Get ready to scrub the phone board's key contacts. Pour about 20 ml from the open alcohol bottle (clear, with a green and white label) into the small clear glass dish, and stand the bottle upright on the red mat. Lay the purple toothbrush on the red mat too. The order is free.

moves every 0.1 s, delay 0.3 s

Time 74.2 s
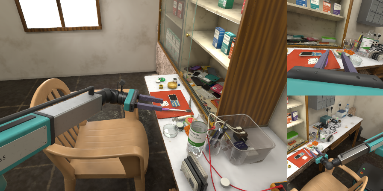C533 R523638443598511484484500401052e445625433

R513483449502508505500
R513483450502508505510
R514484451501507504500
R514486452500506504500
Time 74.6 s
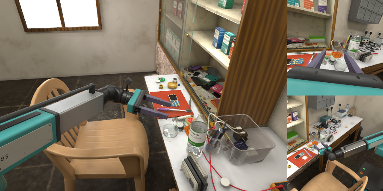C533 R530630419594520473472501404077e453611416

R514491458500505503500
R513496465
R511500476
R507501486500501500503
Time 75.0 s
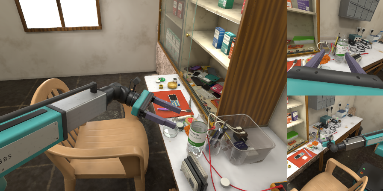C533 R535624399590526465464500407087e460602402

R503501494
hold
hold
hold
